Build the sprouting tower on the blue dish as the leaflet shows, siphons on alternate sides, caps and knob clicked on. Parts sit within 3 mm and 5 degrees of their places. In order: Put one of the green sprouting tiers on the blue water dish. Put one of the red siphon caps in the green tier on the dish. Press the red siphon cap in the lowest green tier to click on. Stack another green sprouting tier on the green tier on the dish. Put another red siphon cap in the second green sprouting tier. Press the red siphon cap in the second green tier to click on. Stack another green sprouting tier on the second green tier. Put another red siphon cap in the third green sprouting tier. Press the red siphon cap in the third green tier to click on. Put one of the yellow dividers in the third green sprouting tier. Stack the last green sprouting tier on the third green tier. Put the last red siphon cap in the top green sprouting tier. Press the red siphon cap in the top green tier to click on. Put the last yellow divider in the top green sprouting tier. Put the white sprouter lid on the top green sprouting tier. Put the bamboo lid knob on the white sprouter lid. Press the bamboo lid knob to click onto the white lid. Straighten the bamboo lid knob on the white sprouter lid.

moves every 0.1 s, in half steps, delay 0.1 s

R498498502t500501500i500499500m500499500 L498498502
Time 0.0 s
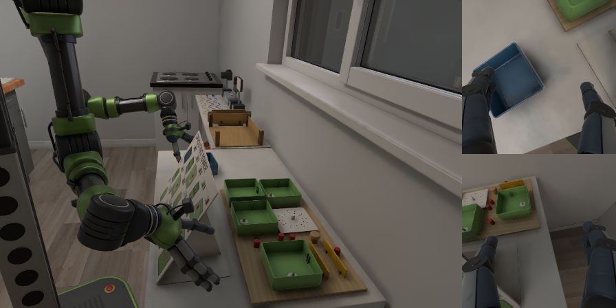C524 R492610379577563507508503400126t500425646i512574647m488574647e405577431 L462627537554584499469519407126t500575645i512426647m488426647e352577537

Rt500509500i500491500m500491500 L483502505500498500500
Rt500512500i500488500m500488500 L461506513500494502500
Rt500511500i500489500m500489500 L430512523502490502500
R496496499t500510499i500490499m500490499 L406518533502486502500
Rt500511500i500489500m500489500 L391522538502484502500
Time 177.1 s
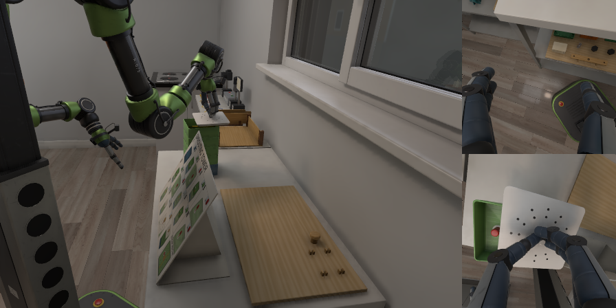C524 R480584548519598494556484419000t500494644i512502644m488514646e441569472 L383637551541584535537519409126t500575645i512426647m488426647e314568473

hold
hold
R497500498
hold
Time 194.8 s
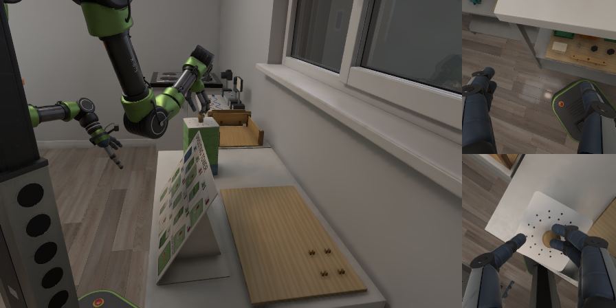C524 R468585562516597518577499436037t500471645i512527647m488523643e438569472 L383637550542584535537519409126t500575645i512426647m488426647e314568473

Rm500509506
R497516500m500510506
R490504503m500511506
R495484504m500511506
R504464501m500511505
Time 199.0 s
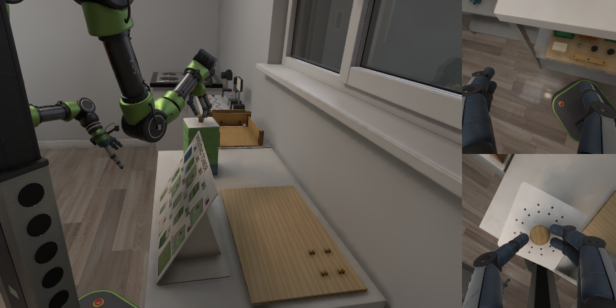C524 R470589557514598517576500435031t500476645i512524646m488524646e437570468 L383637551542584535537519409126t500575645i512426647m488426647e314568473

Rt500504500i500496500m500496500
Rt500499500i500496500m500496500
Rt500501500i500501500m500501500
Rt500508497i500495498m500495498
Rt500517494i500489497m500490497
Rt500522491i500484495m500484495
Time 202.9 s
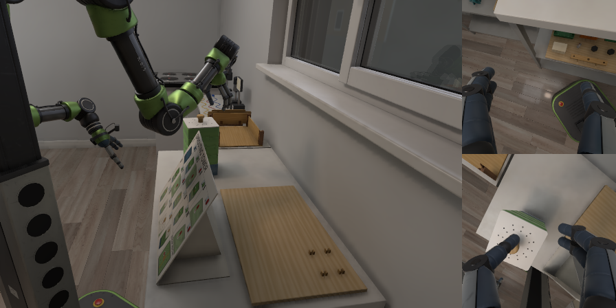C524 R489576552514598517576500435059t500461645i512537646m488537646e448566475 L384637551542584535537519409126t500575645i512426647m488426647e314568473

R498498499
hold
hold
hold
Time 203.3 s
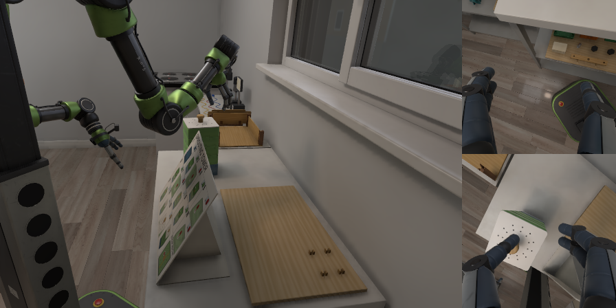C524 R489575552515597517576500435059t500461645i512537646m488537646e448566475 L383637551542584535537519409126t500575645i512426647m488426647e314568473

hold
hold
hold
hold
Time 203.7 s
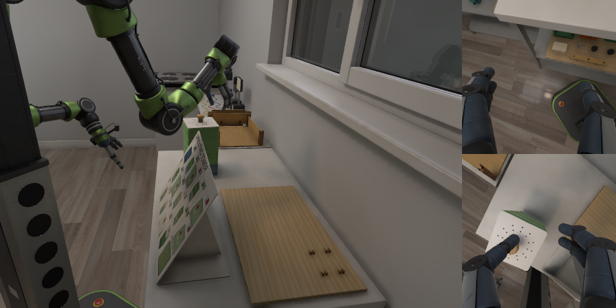C524 R489575552515597517576500435059t500461645i512537646m488537646e448566475 L383637551542584535537519409126t500575645i512426647m488426647e314568473

hold
hold
hold
hold
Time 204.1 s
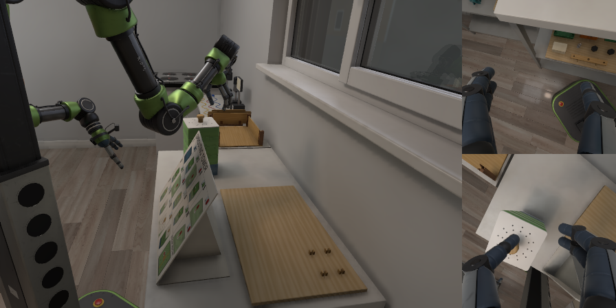C524 R489575552515597517576500435059t500461645i512537646m488537646e448566475 L383637551542584535537519409126t500575645i512426647m488426647e314568473

done
